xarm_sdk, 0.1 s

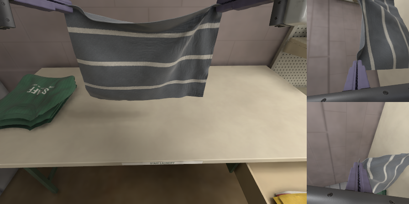R 584 -171 1285, 79 51 -33, -37 -1 -93, 2. L 574 211 1284, 83 -45 -33, -38 -1 -93, 2. Base. Head 0 40. Camera 155 0 1336, 77 0 -64, 0 -100 0
right.set_servo_cartesian([584.5, -170.9, 1284.7, -109.4, 10.4, -60.7])
right.set_gripper_position(16)
left.set_servo_cartesian([574.4, 211.0, 1283.7, -109.8, -10.3, -114.9])
left.set_gripper_position(13)
base.move(0.0, 0.0, 0.0)
head.move(0.0, 39.9)

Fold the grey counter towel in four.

right.set_servo_cartesian([582.0, -171.4, 1280.8, -109.5, 10.8, -60.5])
right.set_gripper_position(0)
left.set_servo_cartesian([572.3, 211.6, 1280.3, -110.1, -10.4, -114.9])
left.set_gripper_position(0)
head.move(0.0, 39.7)
